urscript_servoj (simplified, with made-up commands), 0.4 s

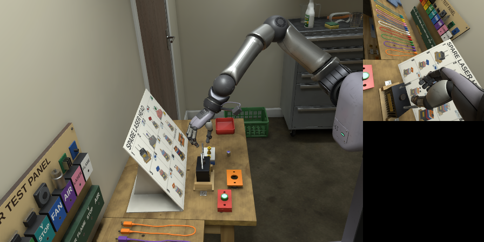R joints 138 28 37 102 -78 -30 43, 551 -58 177, -1 0 -100, 93 36 0, 28, tips 13 19 105, 18 59 105, 3 60 105, -10 60 102. Torso joints 749. Base. Camera 586 770 734, 3 -87 -49, -100 2 -10
servoj([2.4008, 0.4834, 0.6385, 1.7872, -1.3539, -0.5294, 0.7506])
rq_move(168)
set_thumb([0.013, 0.019, 0.105])
set_index([0.018, 0.059, 0.105])
set_middle([0.003, 0.060, 0.105])
set_ring([-0.010, 0.060, 0.102])
set_torso([0.749])
set_base([0.000, 0.000, 0.0000])

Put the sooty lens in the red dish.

servoj([2.2830, 0.4106, 0.5204, 1.7932, -1.6353, -0.3344, 0.9891])
rq_move(166)
set_index([0.018, 0.060, 0.105])
set_middle([0.003, 0.060, 0.106])
set_ring([-0.011, 0.060, 0.102])
set_base([0.000, 0.000, 0.0001])
